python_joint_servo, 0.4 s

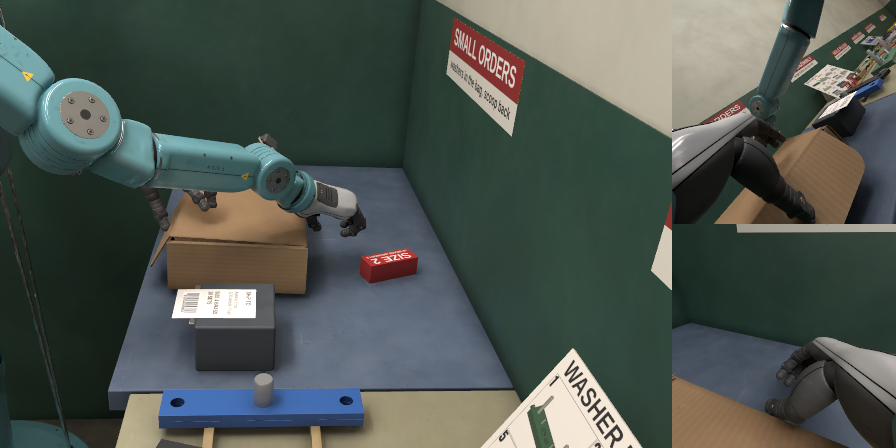R joints 48 6 -47 42 39 -23 45, 646 -52 66, 14 58 -80, 98 -19 3, 31, tips 15 23 124, 21 69 125, 4 69 125. L joints 7 16 -48 102 -4 -19 18, 402 -48 98, 42 -41 -81, -60 55 -59, 94, tips 12 8 124, 21 -100 125, 4 -101 125. Torso joints 378. Base. Camera 372 -1062 561, 24 87 -42, 97 -24 7
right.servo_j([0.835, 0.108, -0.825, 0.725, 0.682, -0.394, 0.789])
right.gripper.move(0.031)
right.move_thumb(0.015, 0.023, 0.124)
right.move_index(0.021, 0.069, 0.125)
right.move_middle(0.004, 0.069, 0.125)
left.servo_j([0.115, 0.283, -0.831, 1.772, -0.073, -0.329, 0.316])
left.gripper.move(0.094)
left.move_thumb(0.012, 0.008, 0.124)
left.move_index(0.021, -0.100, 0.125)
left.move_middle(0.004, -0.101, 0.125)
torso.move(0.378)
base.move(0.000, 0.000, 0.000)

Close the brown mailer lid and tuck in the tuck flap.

right.servo_j([0.814, 0.104, -0.816, 0.738, 0.630, -0.389, 0.824])
right.gripper.move(0.044)
right.move_thumb(0.014, 0.010, 0.125)
right.move_index(0.021, 0.068, 0.125)
left.servo_j([0.136, 0.287, -0.835, 1.761, -0.072, -0.304, 0.310])
left.gripper.move(0.076)
left.move_thumb(0.001, -0.019, 0.125)
left.move_index(0.021, -0.101, 0.125)
